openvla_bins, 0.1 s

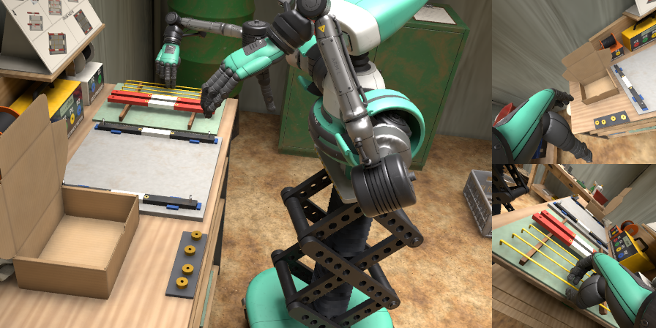R -264 -285 1851, -10 88 46, -8 45 -89, 12, tips 15 33 124, 23 60 125, 6 60 125, -10 40 65, -21 39 59. L -12 -105 945, -9 83 55, 98 -2 20, 96, tips 15 12 123, 21 -106 124, 4 -106 125, -13 -107 122, -28 -104 102. Base. Camera 1701, 9 -83 -55

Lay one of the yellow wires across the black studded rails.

128 128 128 128 128 128 34 128 128 128 128 129 129 128 128 128 128 128 128 128 128 128 128 128 128 128 128 128 255 128 128 128 128 128 128 128 128 128 128 128 128 128 128 128 128 128 128
